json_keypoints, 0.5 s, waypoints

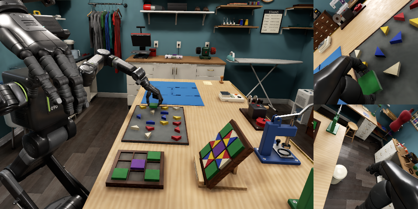R 555 -396 418, 0 0 -100, 100 0 0, 96, tips 15 -12 123, 21 106 124, 4 106 125, -13 107 122, -28 104 102. L 316 526 45, 0 0 -100, -95 -30 0, 49, tips 15 -14 124, 24 -78 125, 7 -78 125, -10 -40 61, -21 -40 54. Camera 854 -631 540, -38 85 -36, 91 41 2
{"right": {"points": [554.4, -395.9, 538.4, 496.7, -395.9, 418.2, 612.7, -396.0, 418.5], "thumb": [14.9, -12.0, 123.1], "index": [21.1, 105.6, 124.2], "middle": [3.9, 106.3, 125.3], "ring": [-12.5, 106.7, 121.6], "little": [-28.2, 104.3, 102.2]}, "left": {"points": [315.4, 525.1, 164.5, 283.1, 515.2, 44.4, 348.4, 536.0, 44.7], "thumb": [14.8, -14.3, 124.2], "index": [23.9, -77.7, 125.3], "middle": [6.5, -78.0, 124.9], "ring": [-9.9, -39.9, 60.6], "little": [-21.0, -40.1, 54.5]}}

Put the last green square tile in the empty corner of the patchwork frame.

{"right": {"points": [554.2, -396.8, 538.2, 496.5, -396.7, 418.0, 612.5, -396.9, 418.4]}, "left": {"points": [340.7, 397.2, 194.6, 317.2, 402.1, 74.0, 371.0, 400.0, 75.4], "thumb": [16.0, -25.6, 122.6], "index": [23.5, -71.7, 124.6], "middle": [6.3, -71.8, 123.5], "ring": [-9.8, -41.5, 56.1], "little": [-21.4, -41.1, 51.8]}}
